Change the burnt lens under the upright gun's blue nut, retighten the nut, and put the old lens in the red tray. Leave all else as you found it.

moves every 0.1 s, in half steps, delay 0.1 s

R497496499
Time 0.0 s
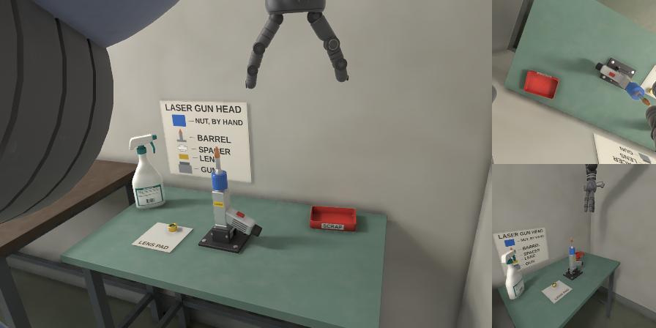C521 R526526430500600500400500499152t500408677i515590678m485590678e558406329

B502505502
B507516508
B513530515
R488496502 B517540521
B519545523
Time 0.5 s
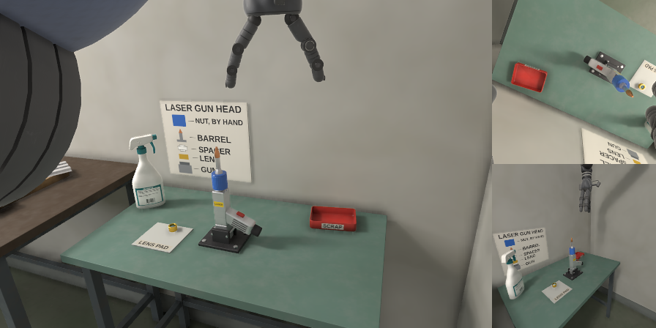C521 R511526438499600500400499496152t500408677i515590678m485590678e549406336

B518543522
B515535518
B510523512
hold
hold
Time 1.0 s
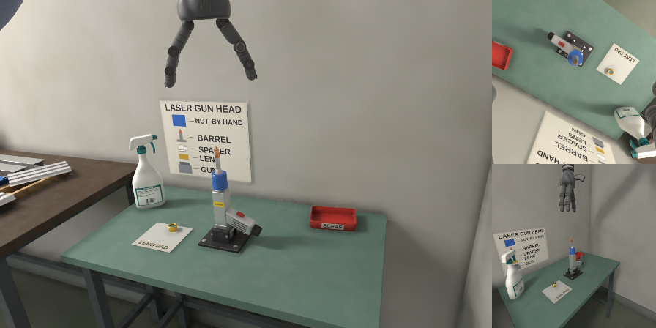C521 R480526451500600499401500489152t500408677i515590678m485590678e524406352

hold
hold
hold
hold
hold
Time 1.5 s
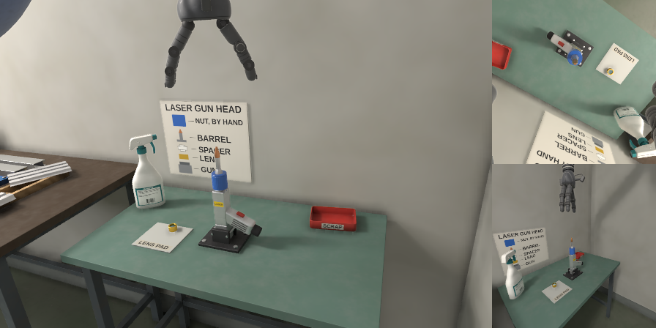C521 R481526451500600499401500489152t500408677i515590678m485590678e523406353

hold
R500498498
R498506499e501514506
R495520497e501528504
R497534497e501542504
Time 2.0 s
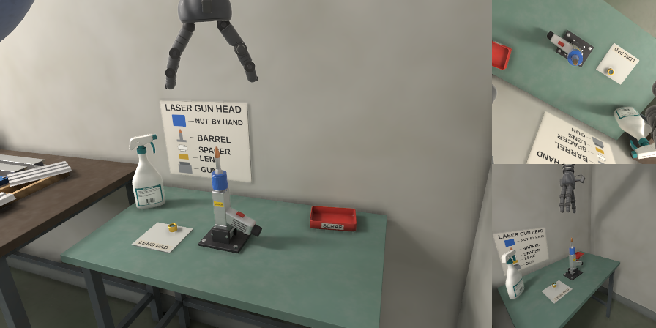C521 R481528451500600499401500489152t500408677i515590678m485590678e523406353

R500544498e503548505
R500550498e506550509
R498544499e504546507
R498536499e503544503
R497532497e502544501
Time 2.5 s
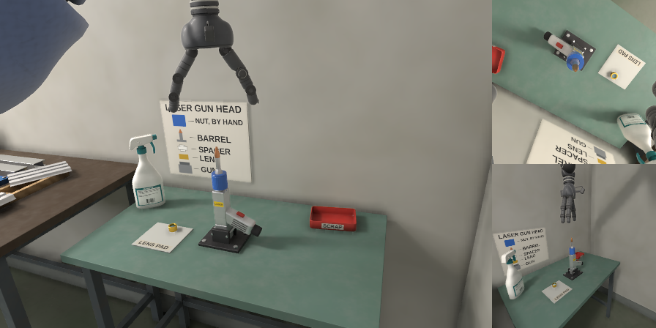C521 R481541451500600499401500489152t500408677i515590678m485590678e524418354

R497536497e503544503
R498534499e501542504
R500536498e501544504
R500536498e503546503
R498532499e502544501
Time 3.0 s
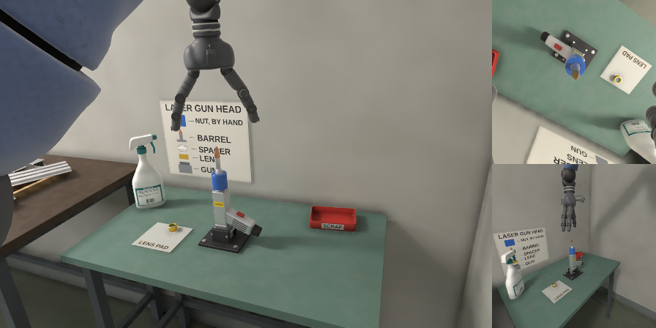C521 R481552451500600499401500489152t500408677i515590678m485590678e524429354

R497522497e500538500
hold
hold
hold
hold
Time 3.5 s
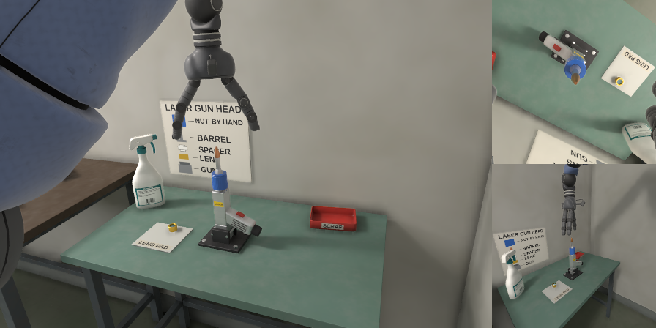C521 R481556451500600500401500489152t500408677i515590678m485590678e523435353

hold
E499499
E484494
E458485
E434476
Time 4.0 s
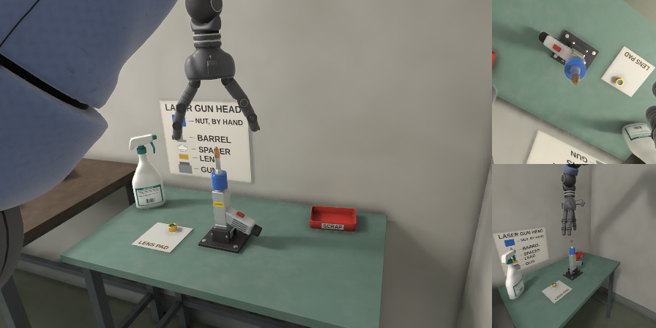C521 R481556451500600499401500489152t500408677i515590678m485590678e523436353

E427473
R499498498 E443479
hold
hold
hold
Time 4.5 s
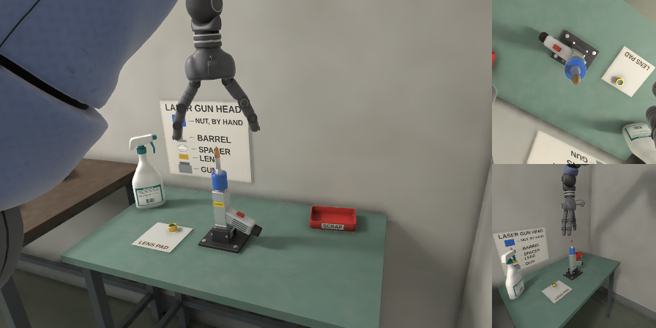C521 R481556451500600499401500489152t500408677i515590678m485590678e524436353

hold
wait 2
R497496499500504500500t500501500i500499500m500499500
R497496499500522500500t500509500i500491500m500491500e525532512
R496496498500546500500t500512500i500488500m500488500e537544516
R497498499500570500500t500511500i500489500m500489500
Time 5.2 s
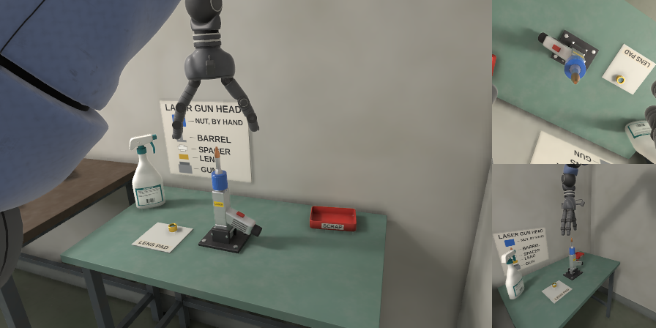C521 R480556451500600499400500497152t500411677i515588679m485588679e526438354

R494496499500586500500t500509499i500490499m500490499
R494494499500586500500t500507500i500489500m500489500
R496494498500584500500t500506500i500489500m500489500e504510507
R496496498500588500500t500506500i500488500m500488500
R494496499500592500500t500507500i500489500m500489500
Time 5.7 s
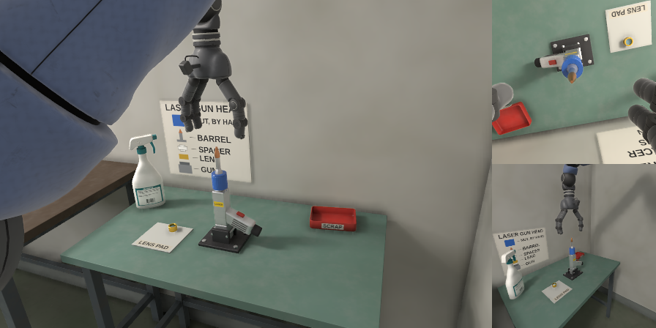C521 R480556452500600500426500567120t500426677i515569678m485569678e530443356

R496496501500580500500t500507500i500489500m500489500
R497496499500562500500t500508500i500488500m500488500
R497496499500538500500t500508500i500488500m500488500
R497496499500516500500t500509500i500488500m500488500
Rt500509500i500488500m500488500
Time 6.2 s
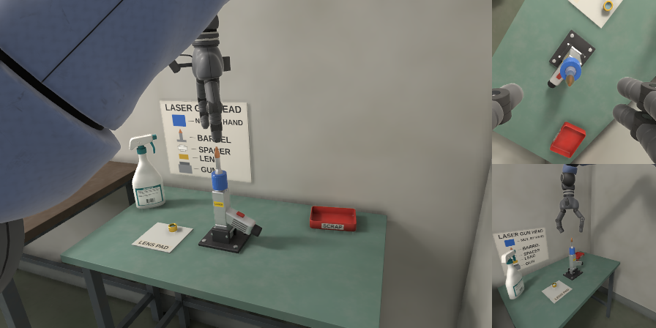C521 R479556452500600500482500598092t500437677i515552678m485552678e532446357

Rt500510500i500488500m500488500
Rt500509500i500490500m500490500
Rt500511500i500495500m500495500
R498496497t500511500i500496500m500496500
R495494496t500512500
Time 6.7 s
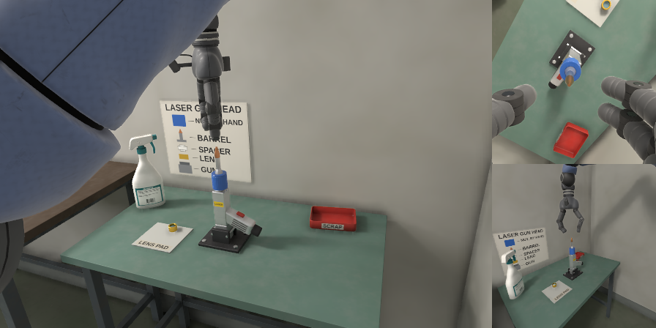C521 R479555452500600500484500599063t500451677i515536678m485536678e532446358

Rt500503499i500495499m500495499
R498494497t500513497i500489497m500489497
Rt500504499i500498499m500498499
Rt500512498i500495499m500495499
R499502498t500498501i500506501m500506501
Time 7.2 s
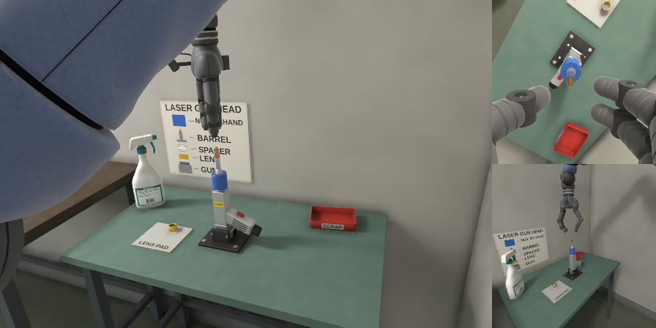C521 R479555452500600500484500599040t500466675i515528677m485528677e532446357

R499518496i500505501m500505501
R502536492
R503558491502502499500i500503501m500503501
R503572491
R503578493500502500500
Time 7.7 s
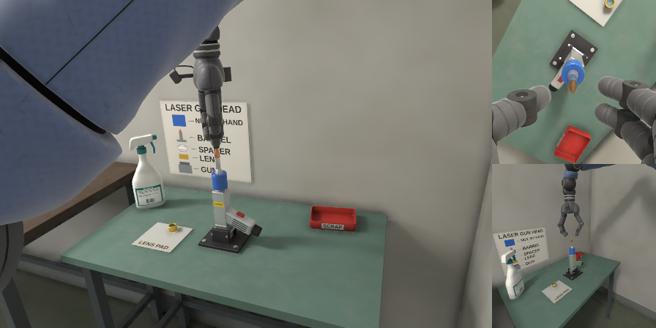C521 R480563451500600500484500599047t500465676i515534678m485534678e534450359

R499576496500502500500
R498562497
R498548497502502499500
R499538496
R499528498501502502500
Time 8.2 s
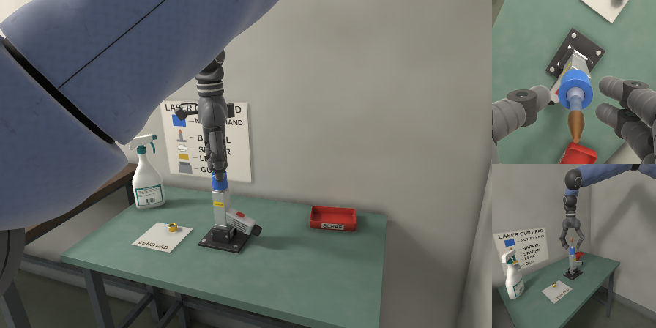C521 R480583450501600500486500599048t500464676i515535678m485535678e537458365

R499512498
R499500498
hold
hold
R497498499t500504501i500495500m500495500
